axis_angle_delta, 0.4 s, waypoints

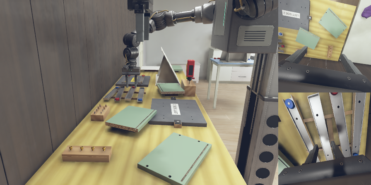R 588 -221 63, 0 0 -100, 100 5 0, 42. L 427 356 381, 0 0 -100, 0 100 0, 110. Base. Camera 335 979 396, 16 -94 -30, -99 -17 0

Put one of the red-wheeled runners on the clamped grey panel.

right position: 0.2 0.3 -3.7; rotation: 0.02 -0.09 1.00 0.5
left position: 0.0 0.0 0.0
base: 0.0 0.0 0.0
